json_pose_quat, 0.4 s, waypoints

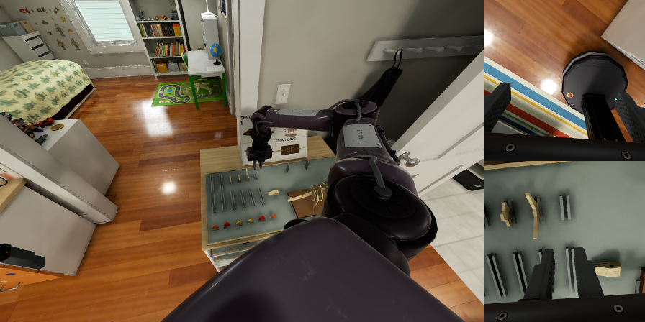R 464 -448 963, 0 0 -100, -50 -87 0, 20. L 420 276 1220, 0 0 -100, 0 -100 0, 110. Base. Head -40 48. Camera 116 -52 1588, 51 -43 -75, -64 -77 0
{"right": {"position": [0.464, -0.448, 0.963], "rotation": [0.000, -0.966, 0.258, 0.001], "gripper": 0.020}, "left": {"position": [0.420, 0.276, 1.220], "rotation": [0.000, -1.000, 0.000, 0.001], "gripper": 0.110}, "base": [0.000, 0.000, 0.000], "head": [-0.697, 0.839]}

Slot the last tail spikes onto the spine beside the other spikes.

{"right": {"position": [0.500, -0.419, 0.912], "rotation": [0.001, -0.966, 0.258, 0.000]}, "left": {"position": [0.421, 0.276, 1.220]}, "head": [-0.696, 0.839]}
